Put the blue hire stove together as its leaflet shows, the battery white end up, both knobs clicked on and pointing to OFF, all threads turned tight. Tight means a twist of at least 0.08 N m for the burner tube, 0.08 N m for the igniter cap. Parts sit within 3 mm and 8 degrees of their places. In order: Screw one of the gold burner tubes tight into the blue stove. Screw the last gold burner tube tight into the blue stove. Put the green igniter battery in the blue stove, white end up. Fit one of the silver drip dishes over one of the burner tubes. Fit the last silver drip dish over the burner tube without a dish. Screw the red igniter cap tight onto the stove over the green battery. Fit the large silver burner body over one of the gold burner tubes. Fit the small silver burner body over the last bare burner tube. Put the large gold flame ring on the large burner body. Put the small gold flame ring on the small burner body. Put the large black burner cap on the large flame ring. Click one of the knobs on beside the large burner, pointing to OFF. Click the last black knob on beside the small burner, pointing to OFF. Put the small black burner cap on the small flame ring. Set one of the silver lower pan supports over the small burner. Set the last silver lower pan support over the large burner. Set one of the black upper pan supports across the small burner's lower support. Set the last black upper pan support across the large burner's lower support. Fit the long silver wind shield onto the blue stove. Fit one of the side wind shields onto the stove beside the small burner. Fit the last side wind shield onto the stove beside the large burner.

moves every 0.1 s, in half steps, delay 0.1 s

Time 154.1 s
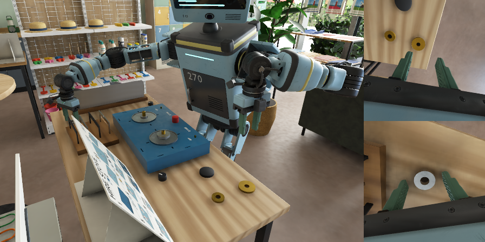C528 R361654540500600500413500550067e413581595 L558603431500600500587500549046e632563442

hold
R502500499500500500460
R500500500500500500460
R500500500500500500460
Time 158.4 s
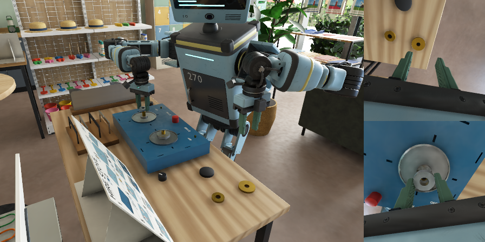C528 R458628525500600501413499550039e412569588 L558603431500600500587500549046e632564442

R500522500
R500528500
R500526500
R500520500
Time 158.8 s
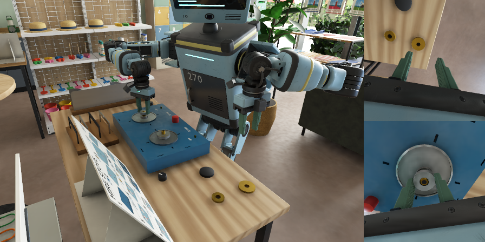C528 R458633525500600501413499550039e412572588 L558603431500600500587500549046e632564442

R500512500
hold
hold
R500502500499500498516
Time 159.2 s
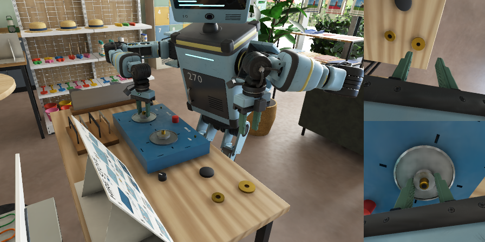C528 R458635525500600500413499550039e413573588 L558603431500600500587500549046e632563442

hold
hold
hold
R500484500 L508510494500498500506
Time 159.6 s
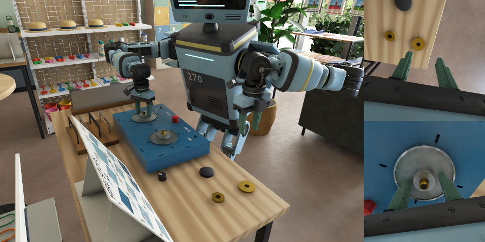C528 R458636525500600500413500550055e412573588 L558603431500600500587500549046e632564442

R500458500 L524530484500494500500
R500432500e501458502 L539550473501488502516
R502418499 L552568463501484502500
R496412506500504500500 L559576459500482500510
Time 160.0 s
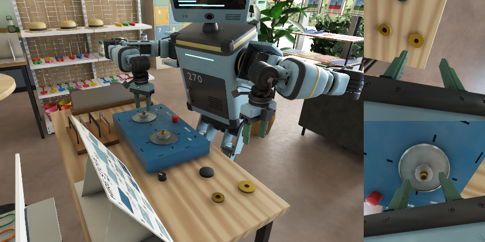C528 R458622525500600500413500550055e413565589 L565613425500600500583500556063e638568447

R485412517500510500500 L561580458499482498500
R470422532500516500500 L557576459498482501510e527526530
R451440550500526500500e500474574 L558580461498482501500e526526526
R440464566500534500500e503486596 L546574470500486500500
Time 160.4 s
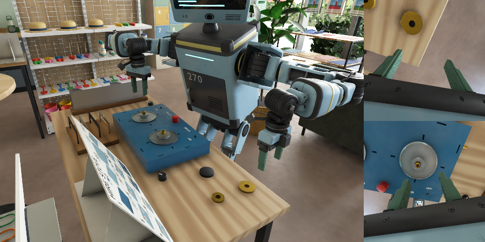C528 R451606532500600500421500561055e412558599 L578631416500600501574500567083e645574453

R436482570500536500500 L525560481
R432498571502538499500 L510544494499498498500
R430502572502538499500 L501518497
R432500571502538499500 L500502500
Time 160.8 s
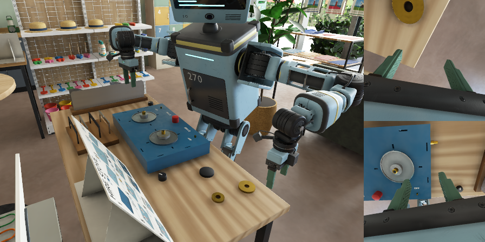C528 R436603548500600500441500581055e415561622 L582640413500600501572499569083e646574454

R435500572501538502500
R435500572501538502500
R432500571500538500500
R440500564502534499500
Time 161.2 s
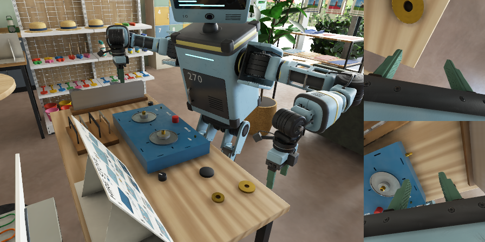C528 R422603563500600499467501594055e422565640 L582640413500600500572500569083e646574454

R453502549502526499500
R473500528501516502500
R489500511
hold
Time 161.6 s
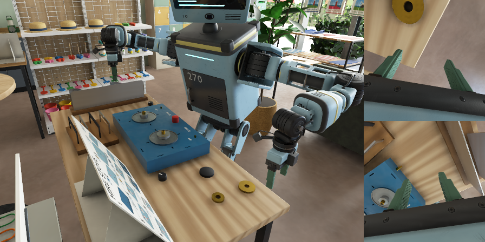C528 R415603571500600500480500598055e426566646 L582640413500600500572500569083e646574454

R500500500
hold
B497500495
B490502482
B481504464
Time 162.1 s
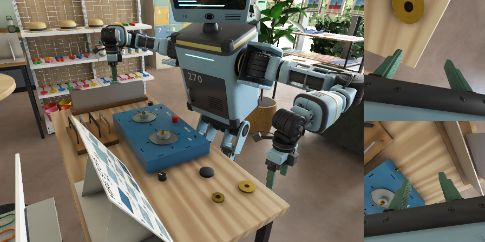C528 R416604573500600500481500598055e429566649 L580640413500600500573500569083e645574453

B473506449
B468506442
B468506443
B473506450
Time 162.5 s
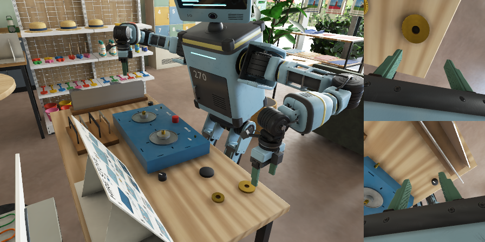C528 R430603600500600500497500600055e457566675 L568640417500600500583500556083e637574445

B481504463
B491502482
hold
hold
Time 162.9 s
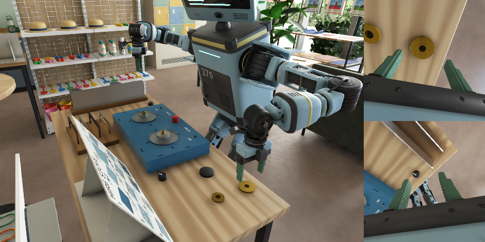C528 R441603615499600500506500600055e470566684 L561640419500600500587500548083e633574442

hold
hold
hold
hold
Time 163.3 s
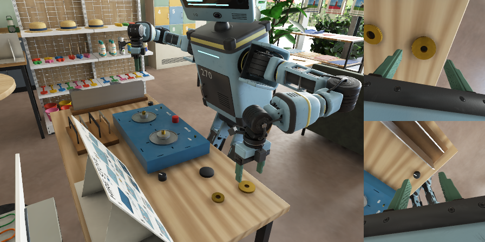C528 R440603614500600500506500600055e469566683 L561640419500600500587500549083e633574442

hold
L496514500
L496526500
L498528501
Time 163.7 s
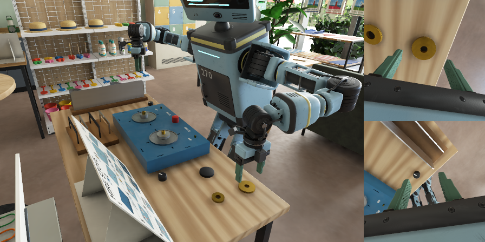C528 R440603614500600500506500600055e469566684 L560642419500600500587500549083e632574441

L500524500
L500514500
hold
hold
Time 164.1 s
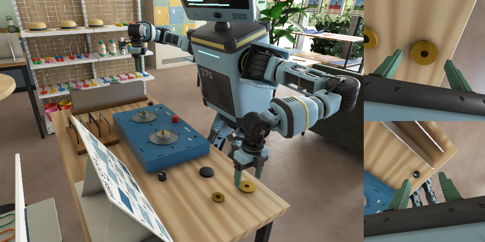C528 R440603614500600500506500600055e469566684 L560646419500600500587500549083e631574441

L500514500
L500528500
L500530500
L500524500
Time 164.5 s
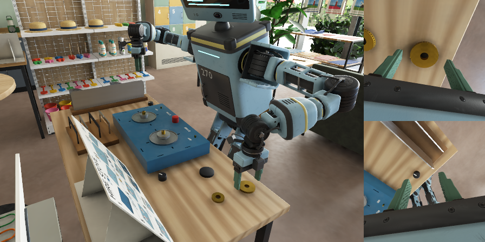C528 R440603614500600500506500600055e469566684 L560650419500600500587500549083e630574440

L501514502
hold
L500500500
L500500500500500500460
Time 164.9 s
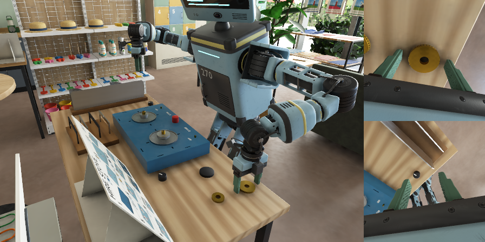C528 R440603614500600500506500600055e469566684 L560653419500600500587500549083e629574440

L500500500500500500460
L500500500500500500460
L500500500500500500460
L500500500500500500490
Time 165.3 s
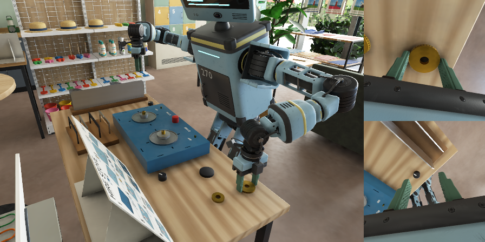C528 R440603614500600500506500600055e469566684 L560653419500600500587500549056e629574440

L500500500500500500490
L500500500500500500490
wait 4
L500474500
L500446500
L497422499
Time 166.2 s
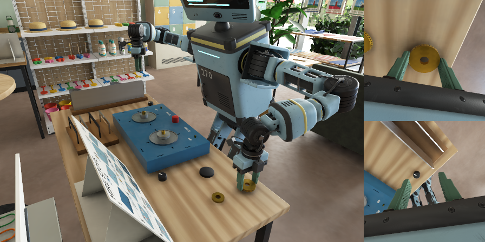C528 R440603614500600500506500600055e469566684 L560647419500600500587500549056e631574441

L496408502
L487404510
L473410520
L452430535
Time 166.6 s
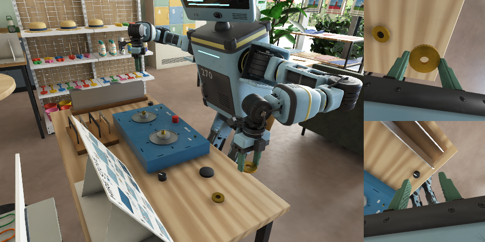C528 R440603614500600500506500600055e469566684 L557627421500600500587500549056e631573441

L433452547500498500500
L423476555
L418492559e428472467
L419500561e421466472
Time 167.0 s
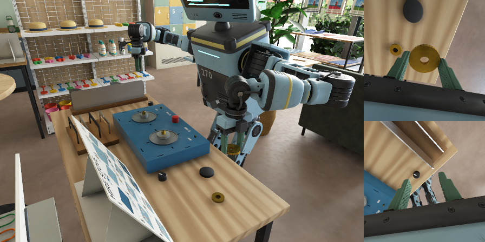C528 R440603614500600500506500600055e469566683 L541620433501600500587499549056e617567434

L419498561e415464477
L419500561e414466481
L420500559
L420500559
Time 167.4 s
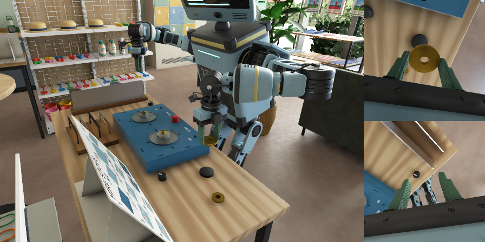C528 R440603614500600500506500600055e469566684 L523620447501600500587499549056e598560430

L420500559
L421498561e403478505
L419500561e401476512
L418500559
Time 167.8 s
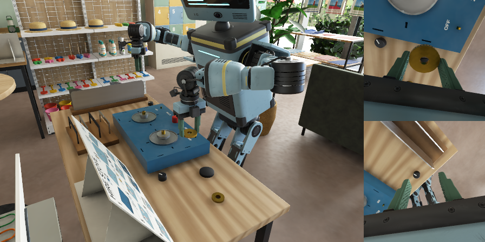C528 R440603614500600500506500600055e469566684 L506620460501600500587499549056e575555431

L418498559
L419500561
L424500557e414492533
L442510543
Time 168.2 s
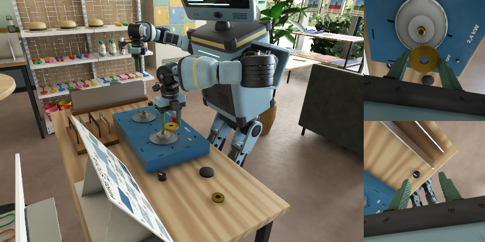C528 R440603614500600500506500600055e469566683 L488620474501600501587499549056e554553438

L465518525
L485522511
L497520503
L502512499
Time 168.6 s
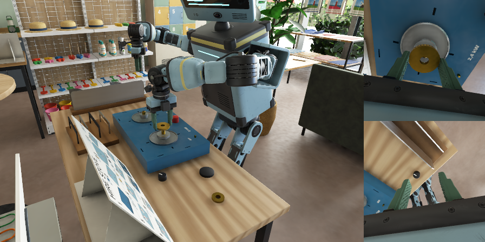C528 R440603614500600500506500600055e469566684 L483625477501600501587499549056e549555440

hold
L500500500
hold
hold
L500506500
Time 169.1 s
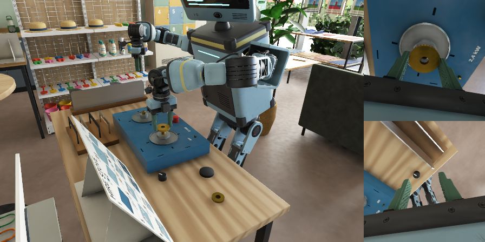C528 R440603614500600500506500600055e469566684 L483625477501600501587499549056e549556440

L501516502498502501500
L503520501
L503518501500500500500
L500518500
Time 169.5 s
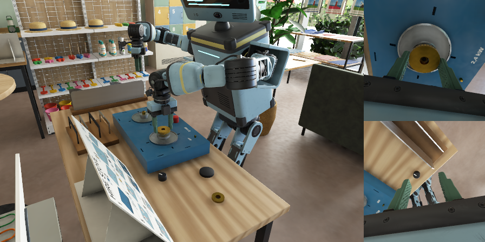C528 R440603614500600500506500600055e469566684 L484629477500600500587500549056e548558440

L500520500
L500512500
hold
hold
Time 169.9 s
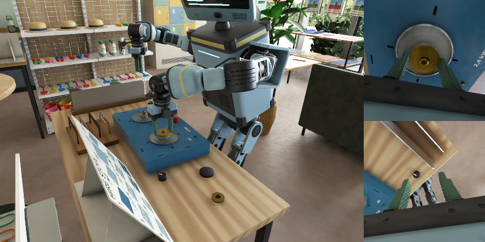C528 R440603614500600500506500600055e469566684 L484632477501600500587499549056e548559440

L500504500500500500516
hold
hold
hold
L501484497
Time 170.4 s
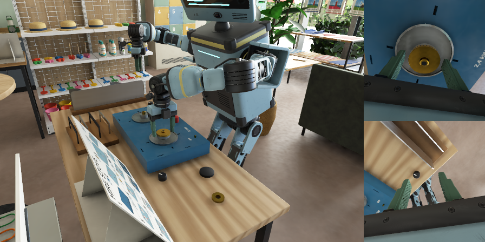C528 R440603614500600500506500600055e469566684 L484632477501600500587499549072e548559440

L505462491e512476497
L521458472e532472489
L542478439
L557494418
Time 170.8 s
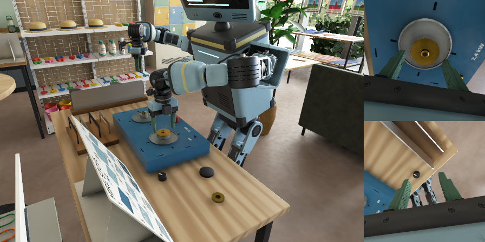C528 R440603614500600500506500600055e469566684 L487625473500600500587500549072e556555437

L563500411
L562498414
L560500415e583506481
L560500415499500498497e577504488
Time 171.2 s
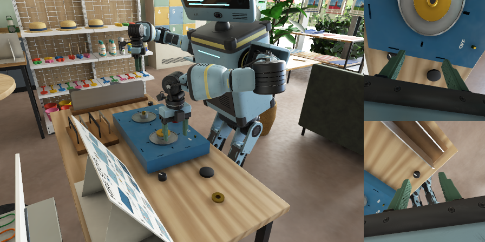C528 R440603614500600500506500600055e469566684 L500625453500600500587500549072e575558431

L561500412e574510491
L561498412e576512495
L562502414e568516498
L559498413e564510502
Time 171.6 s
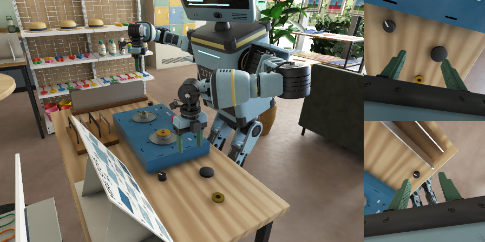C528 R440603614500600500506500600055e469566684 L514625434500600500587500549069e591561429

L562502414
L558510416
L557528418
L548550433
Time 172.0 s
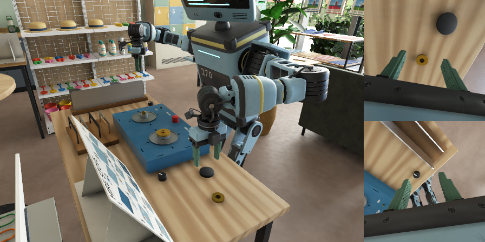C528 R440603614500600500506500600055e469566684 L527627415500600500587500549069e602564430

L533576454
L518582475
L507566491
L501542497
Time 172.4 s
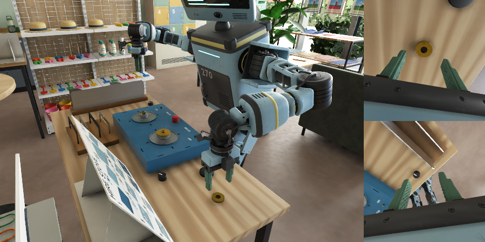C528 R440603614500600500506500600055e469566684 L533642406500600500587500549069e603569430

L500518500500502500500
Le500494500
hold
hold
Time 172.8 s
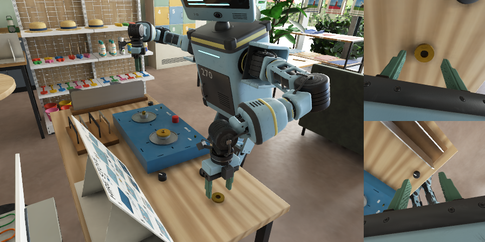C528 R440604614500600500506500600055e469566683 L533646406500600500588500548069e602568430

hold
L498514501
L498528501
L500530500
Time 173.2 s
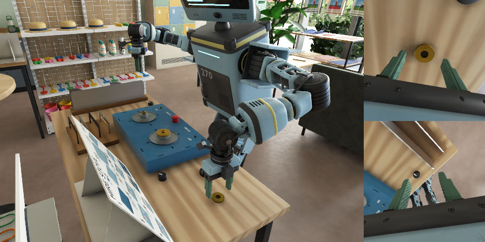C528 R440603614500600500506500600055e469566684 L533648406500600500588500548069e601569430

L502524499
L500514500
hold
hold
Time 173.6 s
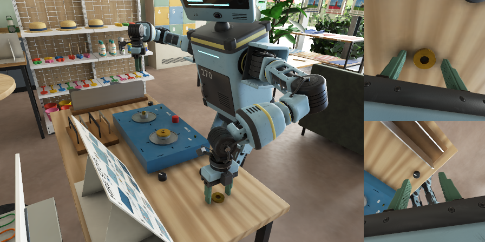C528 R440603614500600500506500600055e469566684 L533653406500600500588500548069e600570430

L500500500500500500460
L500500500500500500460
L500500500500500500460
L500500500500500500460
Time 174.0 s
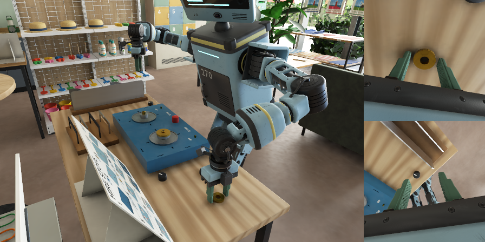C528 R440603614500600500506500600055e469566684 L533653406500600500588500548042e600570430

L500500500500500500460
L500500500500500500490
L500500500500500500490
L500500500500500500490
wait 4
L500472500
L500440500
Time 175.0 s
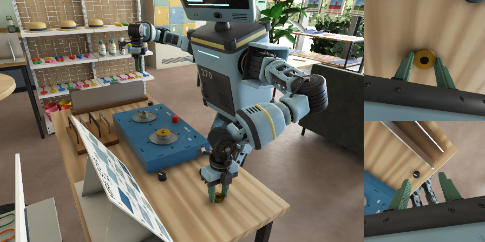C528 R440603614500600500506500600055e469566683 L533650406500600500588500548041e601570430

L498414501
L496402506500498500500e517476504
L486400519e508472503
L475410538e494474500
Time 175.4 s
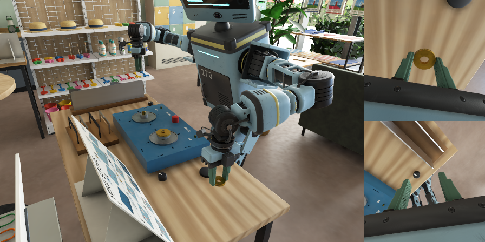C528 R440603614500600500506500600055e469566684 L532630408500600500587501549041e604565431

L460436560
L448464578
L443484586
L442496591e451480496
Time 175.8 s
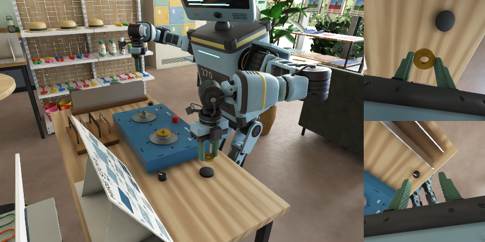C528 R440603614500600500506500600055e469566684 L521620424501600500587500549041e597561430

L442500591
L441500589501500502500
L441500589
L441500589e425484507
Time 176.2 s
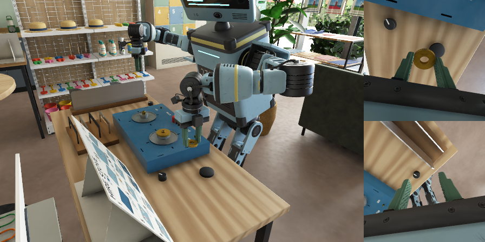C528 R440603614500600500506500600055e469566684 L509620444500600500587500549041e584558430

L440500592e417482513
L440500592e416484517
L442500591e416488522
L442500591e413486529
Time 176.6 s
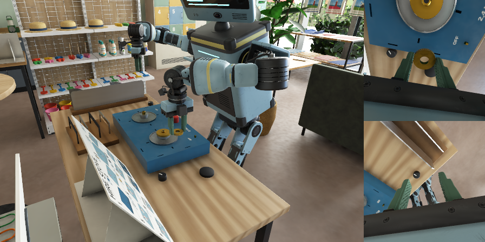C528 R440603614500600500506500600055e469566683 L496620464500600500587500549041e565554434

L441500589
L440498590
L441504589
L441500589e419494551
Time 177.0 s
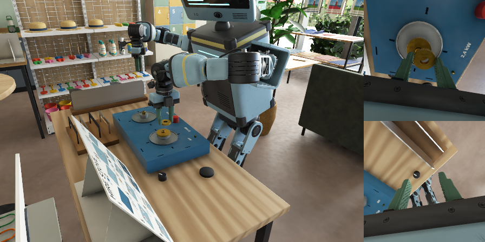C528 R440603614500600500506500600055e469566684 L483620484501600500587499549041e546553443

L442498591e420490559
L441498589e426498561
L441500589e428502566
L442502591e429504575
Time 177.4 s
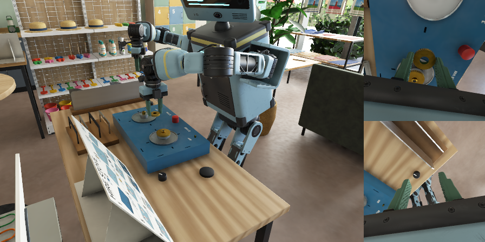C528 R440603614500600500506500600055e469566683 L470620504501600500587499549041e528552457

L442500591e437506578
L443500586e442510580
L456510568499500503500
L471518544
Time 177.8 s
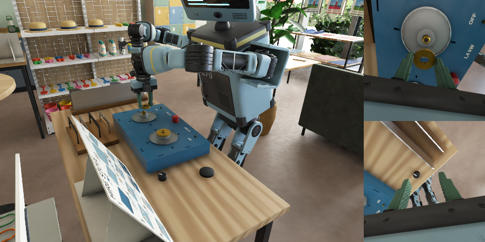C528 R440604614500600500506500600055e469566683 L459621523501600500587499549041e516554474

L485522521
L496520506
L500512500
hold
